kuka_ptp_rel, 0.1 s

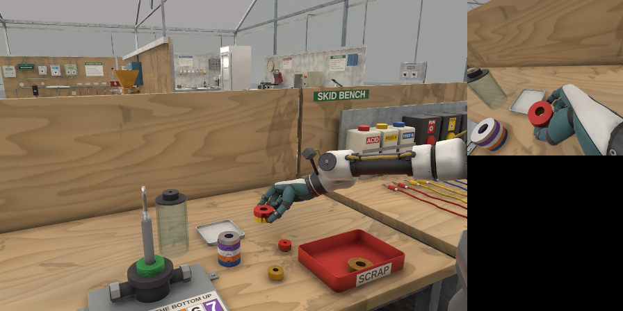R joints -2 52 77 82 -26 25, 482 -524 51, 47 56 -68, 77 -64 0, 29, tips 15 17 124, 15 78 126, 6 45 63, -10 42 56, -22 42 51. Torso joints 413. Base. Camera 227 232 413, 41 -88 -24, -91 -41 -1

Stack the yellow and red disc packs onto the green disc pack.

PTP_REL {A1 -0.60, A2 -0.53, A3 4.33, A4 -8.11, A5 -0.99, A6 8.55}
GRIP(13.8)
